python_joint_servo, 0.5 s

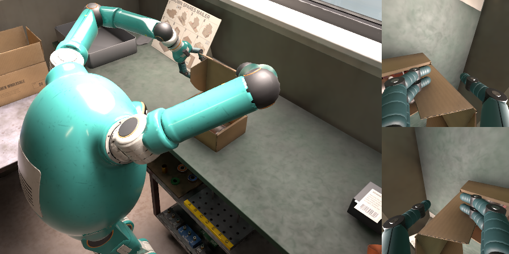R joints 129 64 -119 107 -96 31 64, 586 -129 201, 54 30 -79, -81 -10 -58, 56, tips 0 -37 145, 12 36 147, -12 36 146. L joints 95 72 -73 116 -113 63 75, 558 167 199, 58 -18 -80, 82 8 57, 56, tips 0 37 146, 12 -36 146, -12 -36 147. Torso joints 463. Base. Camera -275 -849 982, 47 60 -64, 79 -62 0
right.servo_j([2.248, 1.119, -2.081, 1.865, -1.672, 0.538, 1.123])
right.gripper.move(0.056)
right.move_thumb(0.000, -0.037, 0.145)
right.move_index(0.012, 0.036, 0.147)
right.move_middle(-0.012, 0.036, 0.146)
left.servo_j([1.656, 1.259, -1.282, 2.027, -1.964, 1.092, 1.302])
left.gripper.move(0.056)
left.move_thumb(0.000, 0.037, 0.146)
left.move_index(0.012, -0.036, 0.146)
left.move_middle(-0.012, -0.036, 0.147)
torso.move(0.463)
base.move(0.000, 0.000, 0.000)

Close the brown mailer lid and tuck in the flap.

right.servo_j([1.779, 1.174, -1.528, 1.571, -0.881, 0.728, 0.000])
right.move_thumb(0.000, -0.038, 0.145)
right.move_middle(-0.012, 0.036, 0.147)
left.servo_j([1.476, 1.300, -1.136, 1.801, -1.333, 0.789, 0.487])
left.gripper.move(0.057)
